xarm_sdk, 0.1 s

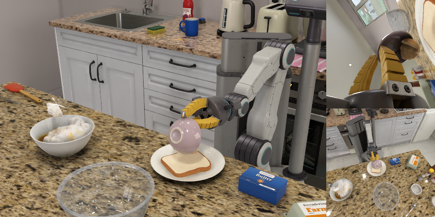R 363 -209 136, 81 -56 15, 27 14 -95, 9. Camera 1307 -122 601, -90 -14 -41, -14 99 -2
arm.set_servo_cartesian([363.4, -209.0, 135.7, -81.1, 15.4, -122.2])
arm.set_gripper_position(77)

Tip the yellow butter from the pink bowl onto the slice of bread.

arm.set_servo_cartesian([358.9, -212.5, 134.5, -80.7, 24.2, -121.5])
arm.set_gripper_position(28)
